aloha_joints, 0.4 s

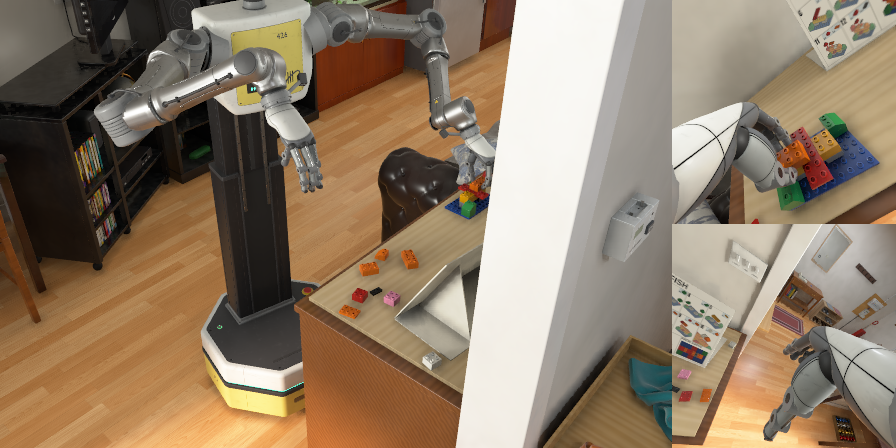R joints 71 59 -40 99 -117 90 -133, 660 -199 457, 0 0 -100, 100 0 0, 104, tips 9 -10 133, 25 112 135, 7 113 135, -11 113 131. L joints -10 80 -34 111 14 -36 77, 459 544 84, 0 1 -100, -97 -24 0, 31, tips 14 -26 134, 26 -72 135, 7 -73 134, -11 -46 60. Torso joints 901. Base. Camera 1774 -792 1187, -70 43 -57, 53 85 -2
[-0.169, 1.395, -0.597, 1.940, 0.248, -0.624, 1.352, 0.29, 0.014, -0.026, 0.134, 0.026, -0.072, 0.135, 0.007, -0.073, 0.134, -0.011, -0.046, 0.060, 1.243, 1.024, -0.702, 1.721, -2.047, 1.579, -2.318, 1.00, 0.009, -0.010, 0.133, 0.025, 0.112, 0.135, 0.007, 0.113, 0.135, -0.011, 0.113, 0.131, 0.901, 0.000, 0.000, 0.000]

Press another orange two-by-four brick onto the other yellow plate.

[-0.179, 1.468, -0.579, 1.989, 0.291, -0.607, 1.348, 0.42, 0.013, -0.020, 0.134, 0.026, -0.081, 0.135, 0.007, -0.081, 0.135, -0.011, -0.044, 0.068, 1.242, 1.024, -0.702, 1.721, -2.048, 1.578, -2.319, 1.00, 0.009, -0.010, 0.133, 0.025, 0.112, 0.135, 0.007, 0.113, 0.135, -0.011, 0.113, 0.131, 0.901, 0.000, 0.000, 0.000]
